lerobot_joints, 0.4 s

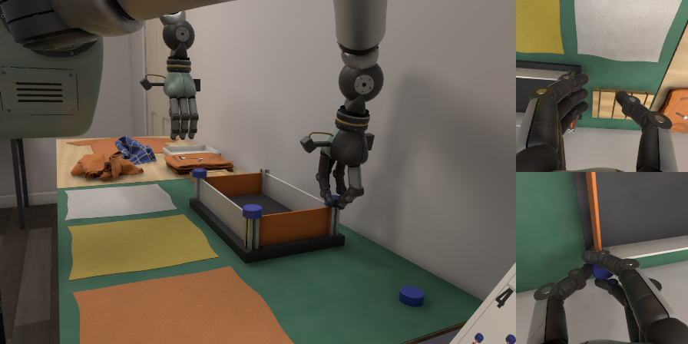R joints 105 40 -114 99 -64 15 60, 551 -178 100, 1 20 -98, 0 98 20, 28, tips 0 -20 141, 23 -16 138, 0 25 149, -23 -5 141. L joints 117 52 -101 144 -83 19 91, 344 214 185, 0 0 -100, 0 100 0, 39, tips 0 29 145, 23 -27 147, 0 -28 147, -23 -27 146. Torso joints 655. Base. Camera 66 -795 330, 44 87 -23, 90 -44 4
{"right_j1.pos": 105.2, "right_j2.pos": 40.1, "right_j3.pos": -113.6, "right_j4.pos": 99.2, "right_j5.pos": -64.1, "right_j6.pos": 14.6, "right_j7.pos": 60.1, "right_grip.pos": 22, "right_thumb_x.pos": 0.0, "right_thumb_y.pos": -20.4, "right_thumb_z.pos": 141.4, "right_index_x.pos": 23.0, "right_index_y.pos": -16.2, "right_index_z.pos": 137.6, "right_middle_x.pos": 0.0, "right_middle_y.pos": 24.9, "right_middle_z.pos": 149.1, "right_ring_x.pos": -23.0, "right_ring_y.pos": -5.4, "right_ring_z.pos": 141.1, "left_j1.pos": 117.5, "left_j2.pos": 52.4, "left_j3.pos": -100.6, "left_j4.pos": 144.0, "left_j5.pos": -83.4, "left_j6.pos": 18.8, "left_j7.pos": 91.4, "left_grip.pos": 31, "left_thumb_x.pos": 0.0, "left_thumb_y.pos": 29.1, "left_thumb_z.pos": 145.0, "left_index_x.pos": 23.0, "left_index_y.pos": -27.5, "left_index_z.pos": 146.8, "left_middle_x.pos": 0.0, "left_middle_y.pos": -28.0, "left_middle_z.pos": 146.9, "left_ring_x.pos": -23.0, "left_ring_y.pos": -27.3, "left_ring_z.pos": 146.3, "t1.pos": 655.2, "forward.pos": 0.0, "left.pos": 0.0, "turn_left.pos": 0.0}

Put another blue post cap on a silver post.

{"right_j1.pos": 105.9, "right_j2.pos": 40.3, "right_j3.pos": -113.1, "right_j4.pos": 99.7, "right_j5.pos": -65.0, "right_j6.pos": 15.1, "right_j7.pos": 60.3, "right_grip.pos": 10, "right_thumb_x.pos": 0.0, "right_thumb_y.pos": 1.8, "right_thumb_z.pos": 132.1, "right_index_x.pos": 23.0, "right_index_y.pos": -15.4, "right_index_z.pos": 138.5, "right_middle_x.pos": 0.0, "right_middle_y.pos": -9.0, "right_middle_z.pos": 137.3, "right_ring_x.pos": -23.0, "right_ring_y.pos": -12.4, "right_ring_z.pos": 138.2, "left_j1.pos": 117.6, "left_j2.pos": 52.5, "left_j3.pos": -100.5, "left_j4.pos": 144.3, "left_j5.pos": -83.5, "left_j6.pos": 19.0, "left_j7.pos": 91.6, "left_grip.pos": 32, "left_thumb_x.pos": 0.0, "left_thumb_y.pos": 29.5, "left_thumb_z.pos": 145.1, "left_index_x.pos": 23.0, "left_index_y.pos": -27.6, "left_index_z.pos": 146.8, "left_middle_x.pos": 0.0, "left_middle_y.pos": -28.1, "left_middle_z.pos": 146.8, "left_ring_x.pos": -23.0, "left_ring_y.pos": -27.4, "left_ring_z.pos": 146.3, "t1.pos": 655.1, "forward.pos": 0.2, "left.pos": 0.1, "turn_left.pos": 0.0}
